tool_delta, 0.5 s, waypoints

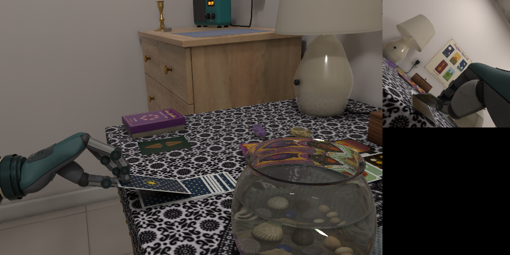R -127 244 496, 79 59 17, 58 -81 12, 0, tips 15 39 124, 20 50 125, 4 53 124. Base. Camera 290, -2 32 95, 100 6 0

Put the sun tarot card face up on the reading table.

R502560474500500500500t502510497i500496498m501498499
